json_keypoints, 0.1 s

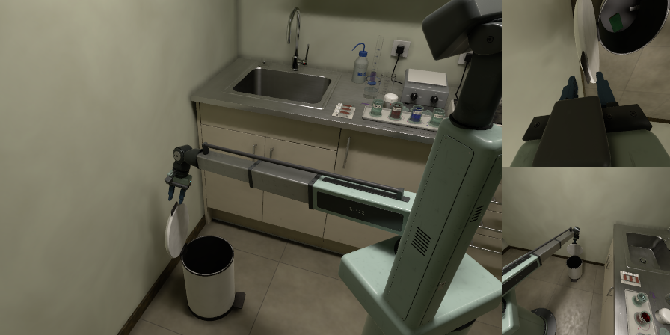R 844 541 655, -3 25 -97, -60 -78 -19, 37. Camera -422 761 1687, 75 -34 -57, -41 -91 1
{"arm": {"points": [847.7, 510.6, 770.8, 861.1, 563.4, 660.1, 826.6, 518.9, 649.5]}}

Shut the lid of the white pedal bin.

{"arm": {"points": [847.6, 510.4, 769.7, 860.2, 562.1, 658.8, 827.6, 520.1, 648.7]}}
